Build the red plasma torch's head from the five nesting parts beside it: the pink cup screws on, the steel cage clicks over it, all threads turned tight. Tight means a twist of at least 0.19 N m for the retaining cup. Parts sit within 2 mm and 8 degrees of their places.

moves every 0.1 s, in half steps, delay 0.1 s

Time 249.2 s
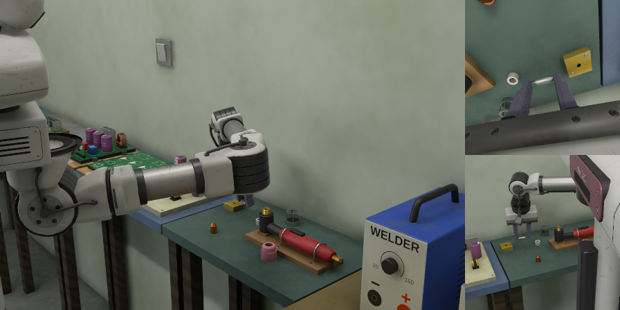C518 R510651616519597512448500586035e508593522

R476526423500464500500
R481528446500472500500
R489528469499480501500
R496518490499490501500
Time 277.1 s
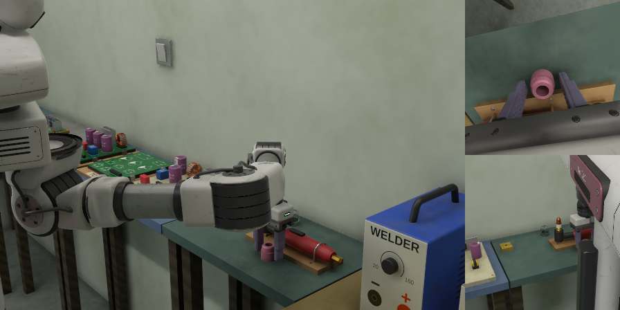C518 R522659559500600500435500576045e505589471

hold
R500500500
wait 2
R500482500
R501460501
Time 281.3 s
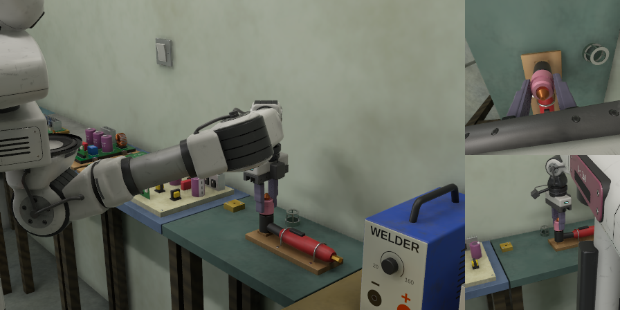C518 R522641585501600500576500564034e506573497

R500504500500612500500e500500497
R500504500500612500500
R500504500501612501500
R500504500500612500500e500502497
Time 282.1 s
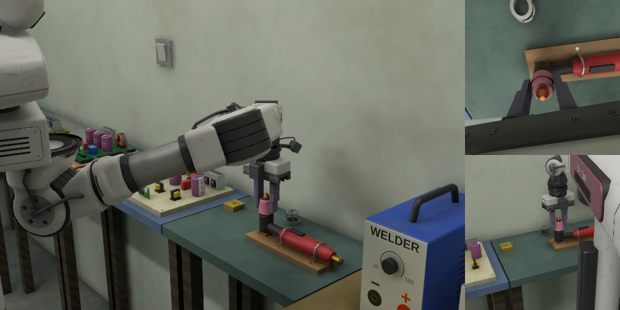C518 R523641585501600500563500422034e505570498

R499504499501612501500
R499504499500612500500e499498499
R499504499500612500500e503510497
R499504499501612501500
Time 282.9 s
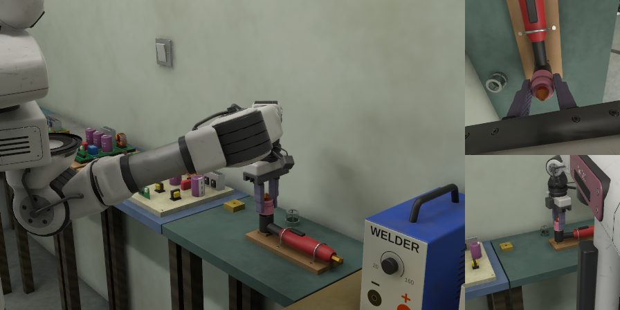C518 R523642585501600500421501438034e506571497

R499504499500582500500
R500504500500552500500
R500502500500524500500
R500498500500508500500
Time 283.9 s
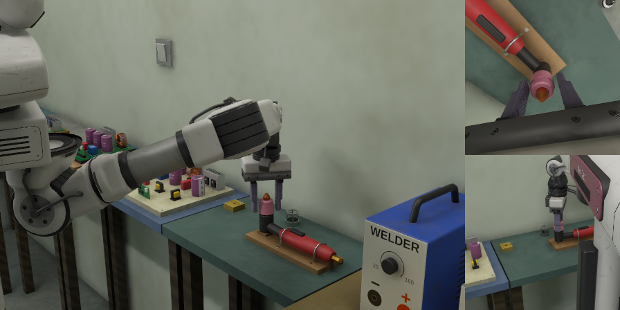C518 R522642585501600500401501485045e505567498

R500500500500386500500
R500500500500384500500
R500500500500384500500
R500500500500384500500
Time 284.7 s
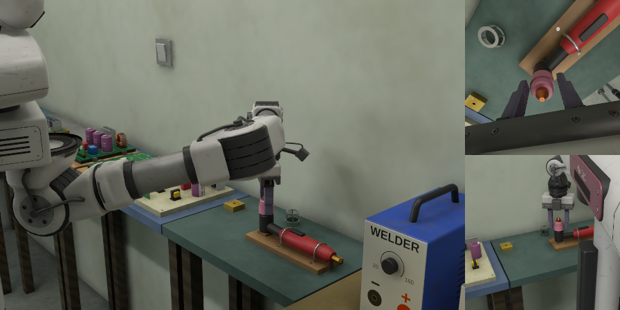C518 R523642585500600500521500402045e507576496

R500500500501384499500e506526497
R500500500499384499500
R500500500499384499500
R500500503500382500500
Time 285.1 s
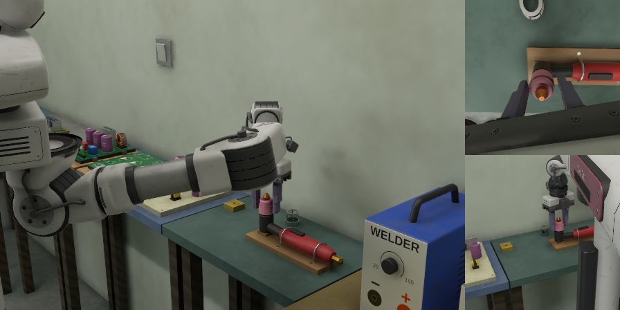C518 R523642585500600500586500449045e508581496

R500500500500384500500
R500500500500384500500
R500500500500384500500
R500500500500384500500
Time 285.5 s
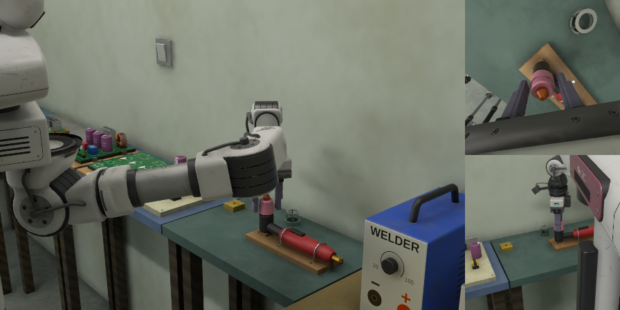C518 R523642585500600500596500528045e509584496

R500500500500384500500
R500500500500384500500
R500500500500384500500
R500500500500388500486
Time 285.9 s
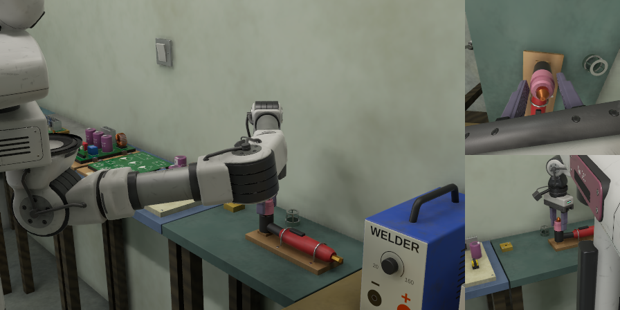C518 R523642585500600500544500590045e509587496

R500500500500416500500
R500500500500448500500
R500500500500476500500
hold
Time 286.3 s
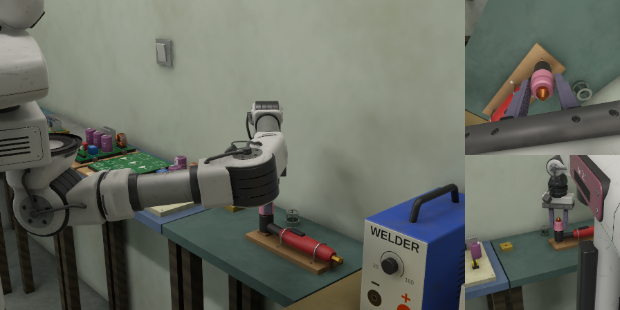C518 R523642585500600500493500600036e510588496

hold
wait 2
R500500500500546500500
R500500500500590500500
R500500500500614500500
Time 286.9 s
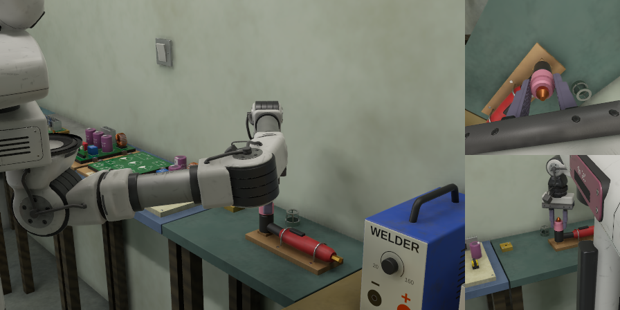C518 R523642585500600500502500600035e510588496

R500500500500616500500
R500500500500616500500e499492499
R500500500500616500500
R500500500500616500500
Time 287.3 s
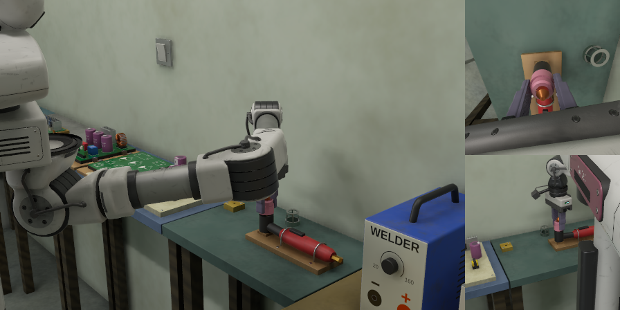C518 R523642585500600500574500567035e509586496

R500500500500616500500
R500500500500616500500
R500500500500616500500
R500500500500616500500
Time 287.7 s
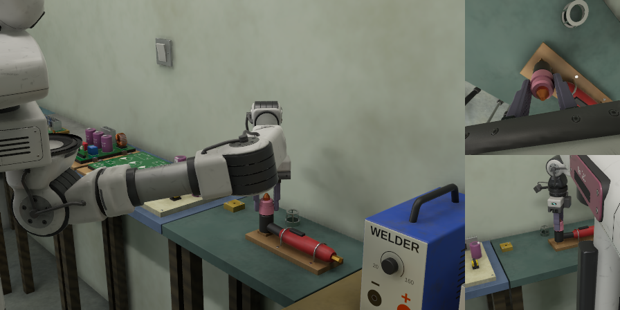C518 R522642585501600500600499491035e509583496

R500500500500616500500
R500500500500616500500e499492501
R500500500501616501500
R500500500501616501500
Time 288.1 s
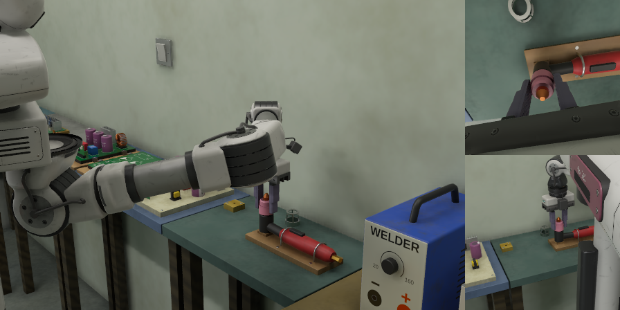C518 R522642585500600500561499421035e508580496

R500500500500616500500
R500500500500616500500
R500500500500616500500
R500500500500616500500
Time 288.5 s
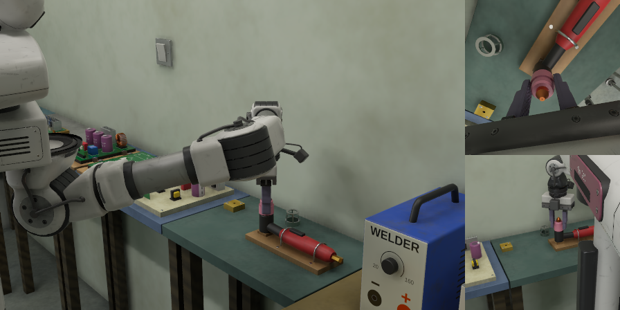C518 R522642585500600500484500401035e507576497

R500500500500616500500
R500500500500616500500
R500500500500610500510
R500500500500584500500
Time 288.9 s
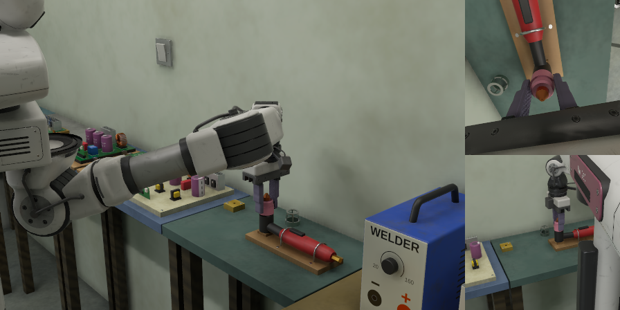C518 R522642585500600500417500445035e506571498

R500500500500552500500
R500500500500524500500
hold
hold
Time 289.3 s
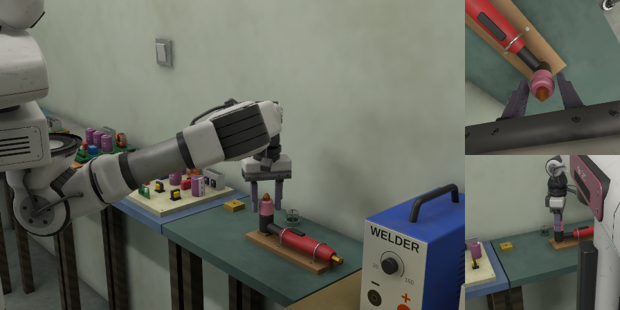C518 R523642585500600500401500485045e505568498

R500500500500500500500
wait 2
R500500500500456500500
R500500500500410500500
R501500499500388500500
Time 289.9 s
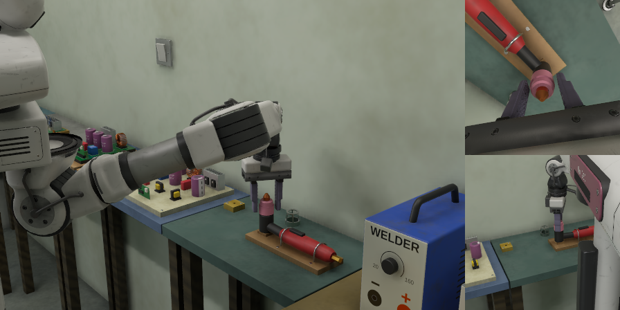C518 R522642585500600500403500476045e505568498

R501500499500388500500
R500500500500388500500
R500500500500386500500
R500500500501386499500
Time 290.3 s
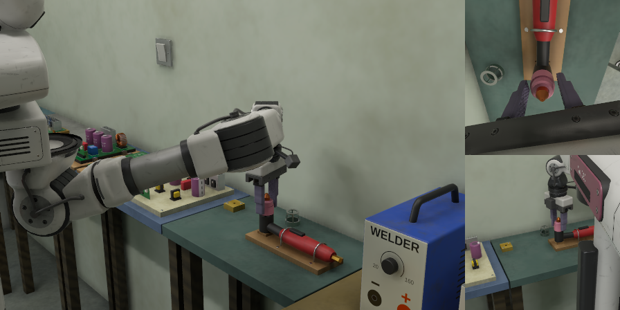C518 R523642585500600500450500414045e507573497

R500500500500388500500
R500500500500388500500
R500500500500386500500
R500502500500386500500
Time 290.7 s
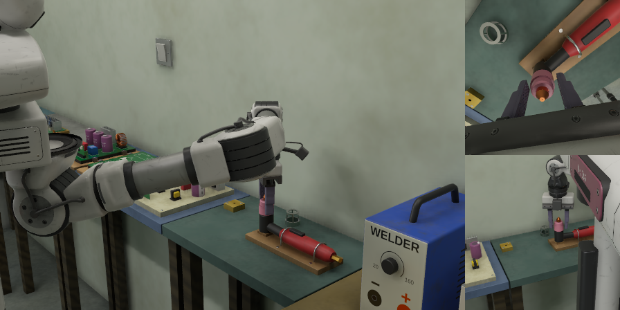C518 R523642585500600500527500404045e508577496

R500500500501388499500
R500500500500388500500
R500500500500388500500
R500500503500386500500
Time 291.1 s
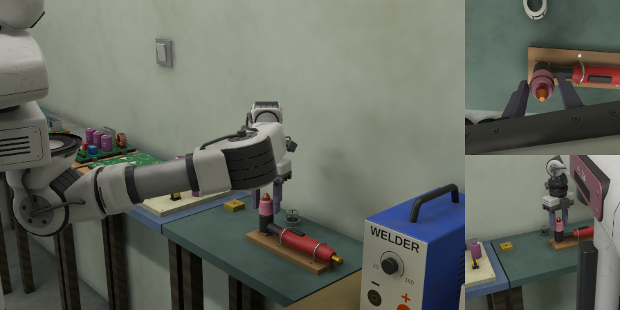C518 R523642585500600500588500453045e508581496

R500500500500386500500
R500500500500388500500
R500500500501388499500
R500500500501386499500
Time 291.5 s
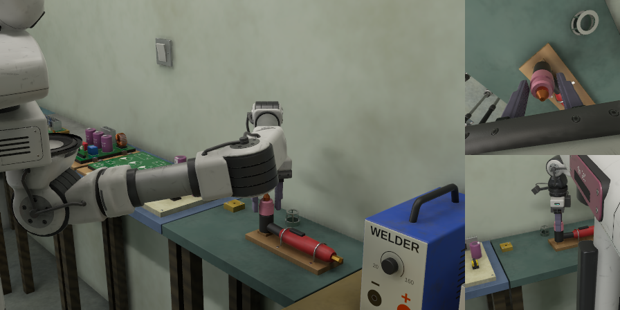C518 R523642585500600500595500530045e509584496

R499500499499386499500
R500500500499388499500
R501500501500392500487
R500500500500418500500
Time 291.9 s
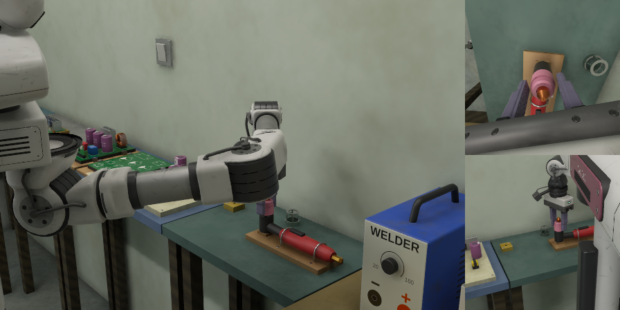C518 R522642585501600500544500590045e509586496

R500500500500448500500
R500500500500476500500
hold
hold
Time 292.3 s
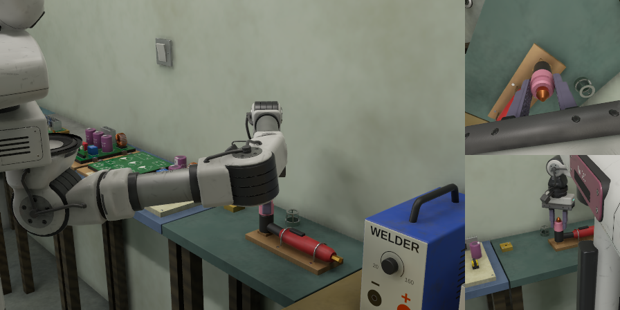C518 R523642585500600500503499600035e509588496

R500500500500500500497
Re501510501
hold
hold
R500500500500546500500
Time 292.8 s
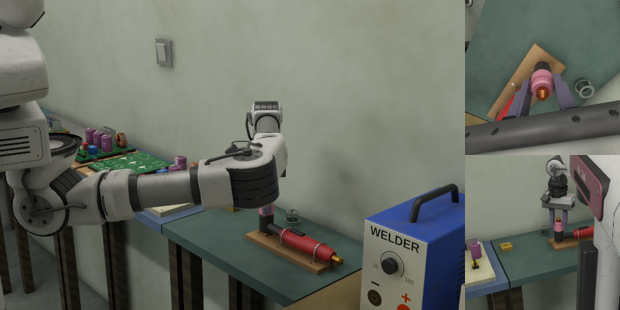C518 R523642585500600500503500600035e510589496

R500500500500590500500
R500500500500612500500
R500500500500612500500
R500500500500614500500
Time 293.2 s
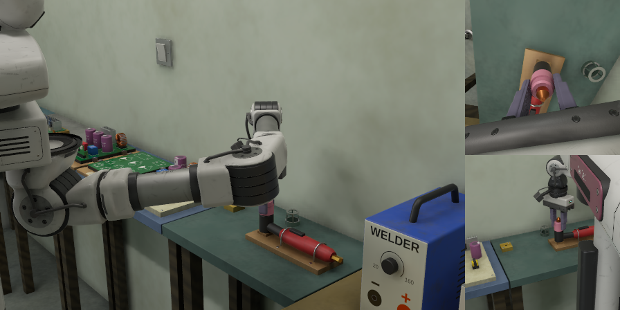C518 R523642585501600500550499586035e509587496

R500500500500614500500
R500500500501612501500
R500500500501612501500
R500500500500614500500
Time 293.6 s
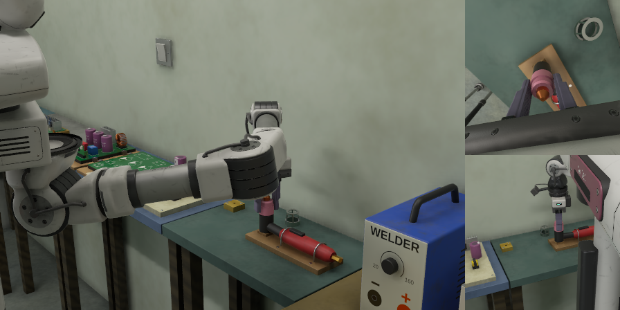C518 R523642585501600500597499524035e509585496

R500500500500614500500
R500500500500612500500
R500502500500612500500
R500502500500614500500
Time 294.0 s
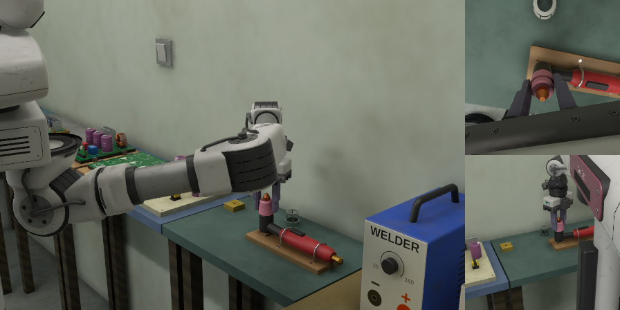C518 R522642585501600500585500447035e508581496

R500502500500614500500
R500502500501614501500
R500502500501612501500
R500502500500612500500e497488503
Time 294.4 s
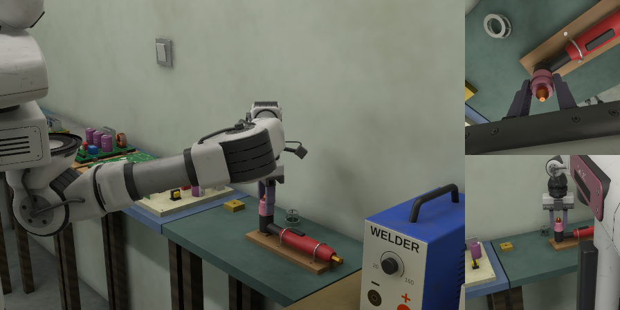C518 R522642585501600500520500402035e508577496

R500502500499614501500
R500502500501614501500
R500502500500614500500
R501502499499612501500
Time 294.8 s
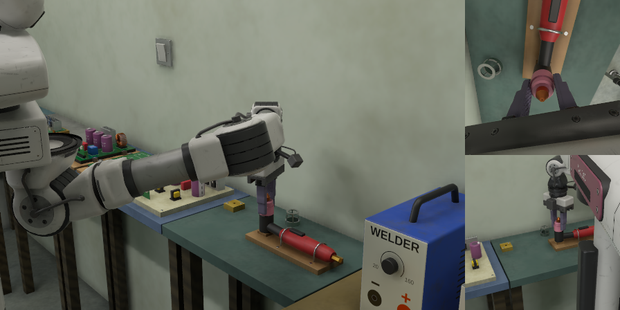C518 R522642585500600500444501417035e507574497

R500502500500608500511
R500502500500582500500
R500500500500552500500
R500500500500524500500
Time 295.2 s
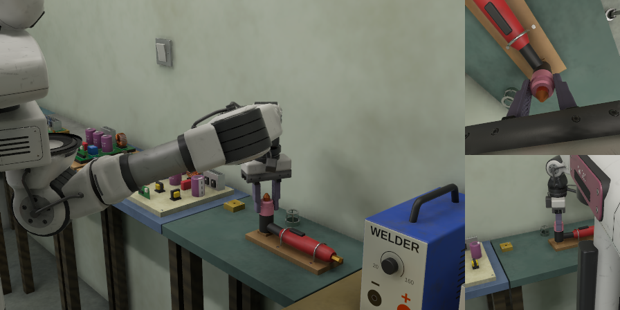C518 R523642585501600500403501475035e505569498

R500500500
hold
hold
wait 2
R500500500500458500500
